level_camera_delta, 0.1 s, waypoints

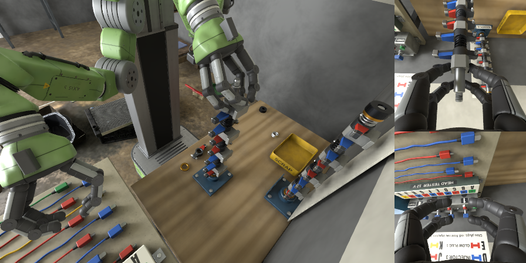R -187 336 91, 39 74 -55, 82 -1 57, 27, tips 19 -22 130, 18 21 130, -18 21 131, -18 -21 131. L 96 222 280, 47 70 -54, 75 0 66, 25, tips 18 20 147, 18 -22 147, -18 -10 144, -18 10 144. Base. Camera 1285, 4 75 66, 100 -5 0

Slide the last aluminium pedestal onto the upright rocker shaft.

R500500500499500501501t500499500i500500500m500501500r500499500 L501498499501499500502t500501500i500499500m500499500r500501500 B500500500
